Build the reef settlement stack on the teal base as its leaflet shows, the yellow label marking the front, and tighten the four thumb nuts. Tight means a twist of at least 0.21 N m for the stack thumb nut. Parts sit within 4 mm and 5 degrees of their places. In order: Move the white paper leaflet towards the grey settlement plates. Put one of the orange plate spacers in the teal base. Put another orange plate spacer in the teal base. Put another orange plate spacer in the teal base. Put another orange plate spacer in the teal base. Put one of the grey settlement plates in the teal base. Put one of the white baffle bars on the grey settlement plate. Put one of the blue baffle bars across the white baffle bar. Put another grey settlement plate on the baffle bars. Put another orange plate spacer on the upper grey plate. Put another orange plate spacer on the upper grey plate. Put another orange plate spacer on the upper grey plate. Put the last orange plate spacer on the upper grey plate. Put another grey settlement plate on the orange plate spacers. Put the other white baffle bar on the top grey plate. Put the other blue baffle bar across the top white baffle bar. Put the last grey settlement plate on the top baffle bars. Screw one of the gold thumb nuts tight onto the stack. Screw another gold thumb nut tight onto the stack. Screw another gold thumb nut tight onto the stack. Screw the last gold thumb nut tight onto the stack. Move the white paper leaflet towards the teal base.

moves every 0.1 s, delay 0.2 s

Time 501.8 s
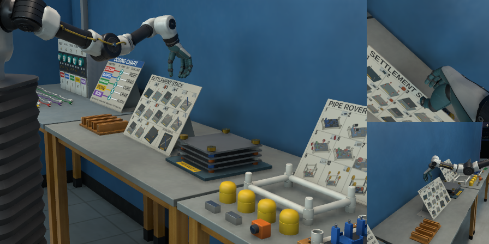C513 R489582833485598490576518562034t515522624i521572625m504571625r488572622l472574609e422547766

hold
hold
R497498499
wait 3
R490488504500499499500t500488500i500512500m500513500r500512500l500512500
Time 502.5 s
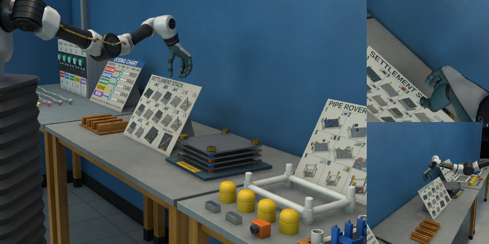C513 R488582833486598490576517562034t515522624i521572625m504571625r488572622l472574609e422547766

R480477510501496498500t500482500i500518500m500517501r500514500l501516500
R466473520503490496500m500516500r500514500
R456476526504484494500t500492500m500508500r500508500
R447479528504481495500l500502500
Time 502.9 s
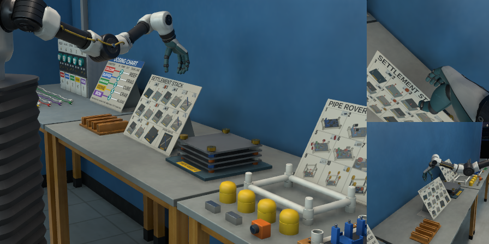C513 R482576837489599491573514567065t515507625i521587625m504587625r488585622l473589609e419549767

R445480525502481497500l499502499
R443483521499481501500
R443484517496482503500
R449487512495485505500
